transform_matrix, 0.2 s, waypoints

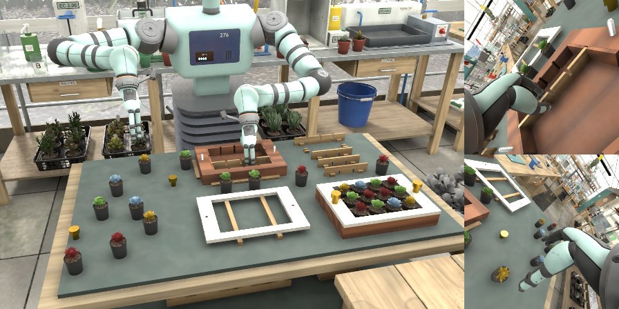R 498 -303 174, 0 0 -100, 100 0 0, 81, tips 13 -10 103, 18 89 104, 3 90 105. L 522 23 37, 5 2 -100, -99 10 -5, 4, tips 13 -31 105, 18 -48 105, 3 -46 106. Base. Camera 1617 -262 699, -85 18 -49, 21 98 0
right matrix: 0.003 1.000 -0.002 0.498 1.000 -0.003 -0.001 -0.303 -0.001 -0.002 -1.000 0.174; gripper: 0.081; thumb: 0.013 -0.010 0.103; index: 0.018 0.089 0.104; middle: 0.003 0.090 0.105
left matrix: -0.097 -0.994 0.050 0.522 -0.995 0.098 0.019 0.023 -0.023 -0.048 -0.999 0.037; gripper: 0.004; thumb: 0.013 -0.031 0.105; index: 0.018 -0.048 0.105; middle: 0.003 -0.046 0.106
base: 0.000 0.000 0.000

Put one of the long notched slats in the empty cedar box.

right matrix: 0.003 1.000 -0.002 0.498 1.000 -0.003 -0.002 -0.302 -0.002 -0.002 -1.000 0.174
left matrix: -0.097 -0.994 0.050 0.522 -0.995 0.098 0.018 0.023 -0.023 -0.048 -0.999 0.038; gripper: 0.010; thumb: 0.013 -0.027 0.105; index: 0.018 -0.052 0.105; middle: 0.003 -0.052 0.106
